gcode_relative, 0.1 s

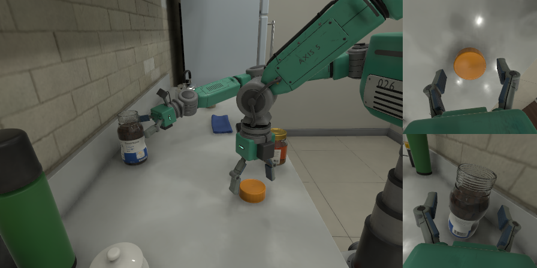R 841 -174 1006, 80 57 -17, 58 -82 0, 108. L 536 64 934, 0 0 -100, -94 -34 0, 94. Base. Camera 700 522 1281, -9 -91 -41, -99 11 -4

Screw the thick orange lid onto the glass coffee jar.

T1 G91 G1 X6.2 Y5.9 Z-1.8
T2 G91 G1 X-0.9 Y-0.2 Z-5.5
